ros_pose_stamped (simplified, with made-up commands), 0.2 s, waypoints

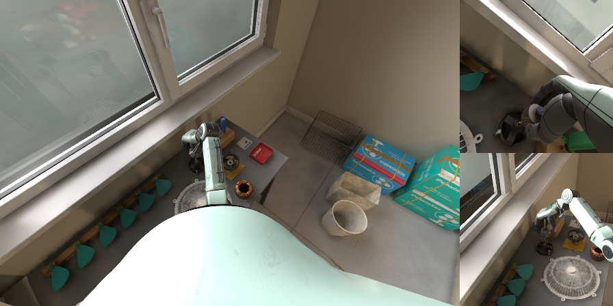R 665 102 143, 0 0 -100, 74 67 0, 41, tips 20 25 148, 31 85 150, 8 86 149, -13 51 67. Base. Head -8 56. Camera 101 -9 934, 56 -7 -83, -13 -99 0
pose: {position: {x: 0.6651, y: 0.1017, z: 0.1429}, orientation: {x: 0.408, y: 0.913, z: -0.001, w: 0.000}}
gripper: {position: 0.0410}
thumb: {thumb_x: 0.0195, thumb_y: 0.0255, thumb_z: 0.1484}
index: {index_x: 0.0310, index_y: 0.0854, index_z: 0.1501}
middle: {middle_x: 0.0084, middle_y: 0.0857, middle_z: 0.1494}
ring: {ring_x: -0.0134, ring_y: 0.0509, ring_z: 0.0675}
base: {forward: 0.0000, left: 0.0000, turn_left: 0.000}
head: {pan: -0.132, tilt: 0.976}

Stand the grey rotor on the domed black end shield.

pose: {position: {x: 0.6650, y: 0.1017, z: 0.1400}, orientation: {x: 0.408, y: 0.913, z: 0.000, w: 0.000}}
gripper: {position: 0.0264}
thumb: {thumb_x: 0.0206, thumb_y: 0.0440, thumb_z: 0.1446}
index: {index_x: 0.0297, index_y: 0.0749, index_z: 0.1480}
middle: {middle_x: 0.0081, middle_y: 0.0777, middle_z: 0.1470}
ring: {ring_x: -0.0134, ring_y: 0.0509, ring_z: 0.0674}
head: {pan: -0.134, tilt: 0.977}
